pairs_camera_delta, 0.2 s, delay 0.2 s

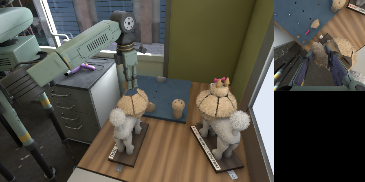R -31 -39 736, 7 81 58, 46 49 -74, 35. Base. Camera 631, -7 -82 -57

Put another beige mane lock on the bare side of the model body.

position x=-28 y=+32 z=-24 rotation rx=-1.4 ry=-11.5 rz=-7.3 grip=-4 | base forward=+0 left=+0 turn_left=+0.0
